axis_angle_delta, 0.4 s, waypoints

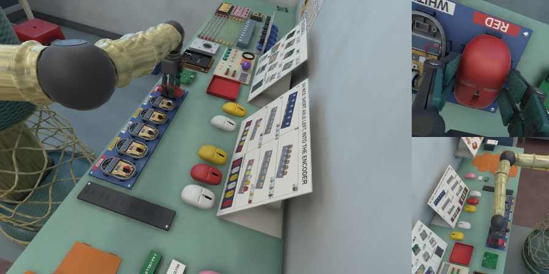R 570 341 39, -1 1 -100, 2 100 1, 62. Camera 837 -395 632, -7 66 -75, 96 25 13

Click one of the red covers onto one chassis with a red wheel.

position: 0.0 0.0 -0.3; rotation: 0.05 0.58 -0.81 0.1; gripper: 7.4
